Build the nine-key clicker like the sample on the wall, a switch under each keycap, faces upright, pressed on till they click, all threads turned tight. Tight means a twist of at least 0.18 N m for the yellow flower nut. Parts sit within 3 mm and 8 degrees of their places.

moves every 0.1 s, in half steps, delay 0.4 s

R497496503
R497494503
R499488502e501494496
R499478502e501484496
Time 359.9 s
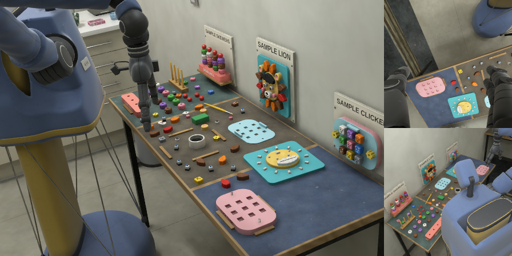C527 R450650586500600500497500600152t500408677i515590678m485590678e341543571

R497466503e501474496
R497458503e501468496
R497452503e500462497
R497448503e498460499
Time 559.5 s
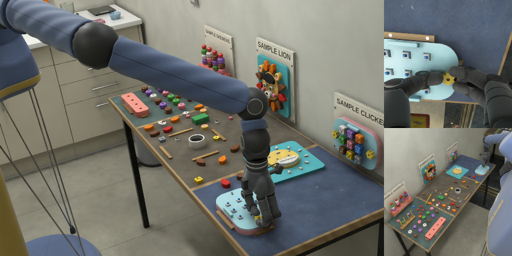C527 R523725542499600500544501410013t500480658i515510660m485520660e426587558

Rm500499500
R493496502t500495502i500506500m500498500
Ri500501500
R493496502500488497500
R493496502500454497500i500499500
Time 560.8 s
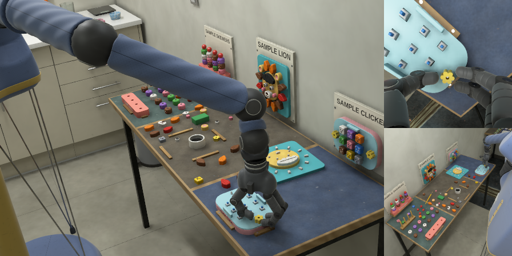C527 R523725542500600500595501468027t500473659i515523660m485523660e426585558

R496496502501406498500
R496496499500406500500e518502519
R496496499500430500500
R497494500500468500500
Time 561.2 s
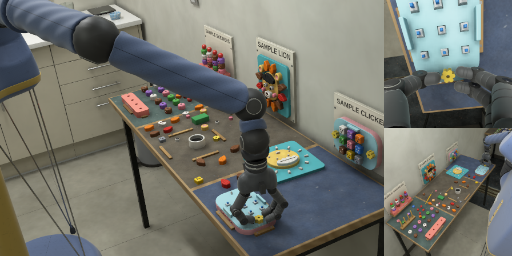C527 R523725541500600500591500541025t500475659i515523660m485523660e427583559

hold
hold
hold
hold
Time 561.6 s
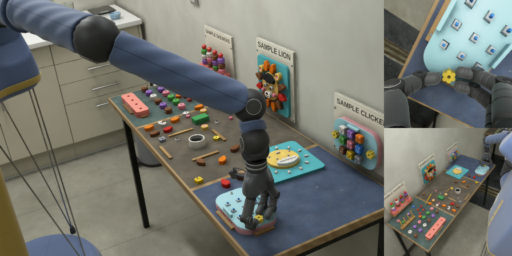C527 R523725541500600500553500585025t500475659i515523660m485523660e427583559

Rt500505500i500495500m500495500
hold
Ri500500499m500495500
Rt500499500m500495500
Rm500495500
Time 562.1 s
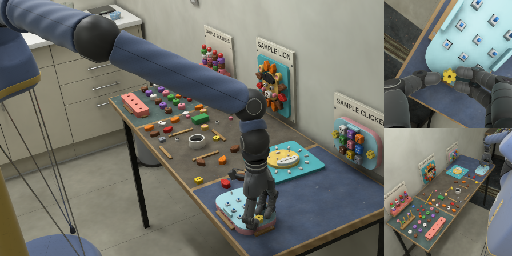C527 R523725541499600500553500585023t500476659i515522660m485522660e427583559

Rm500495500
Rm500495500
Ri500500501m500495500
Rm500494500
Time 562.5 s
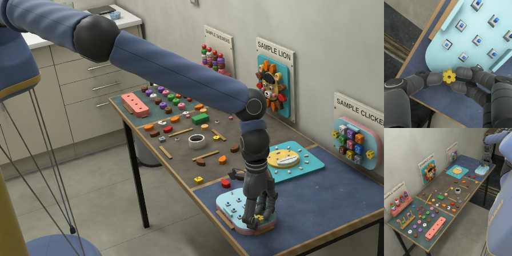C527 R523725541499600500553500585018t500478659i515522660m485515660e427583559

Rt500501499m500499499
Rt500505498i500497499m500497498
Rt500508496i500494497m500494496
R494494501500504500500t500510495i500492496m500492495
R493494502500522500500i500494497
R493494502498540499500t500508496i500493497m500491495e519490515
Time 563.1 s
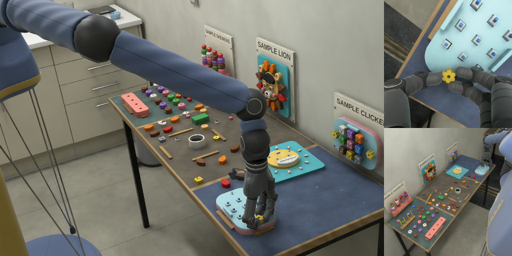C527 R523725541499600500553500585016t500478659i515522660m485511661e427583559

R495494503498556499500t500507497i500494498m500492496
R495496503500570500500
R495496503501574498500t500508496i500493497
R496494505501574498500
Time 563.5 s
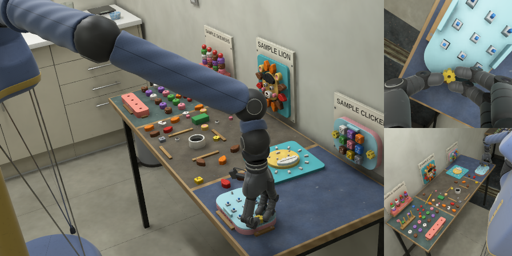C527 R523725541500600500565500576012t500481658i515521659m485511660e427582559

R496494505500572500500
R496494505500572500500
R496494505500572500500
R497494503500574500500e522494520
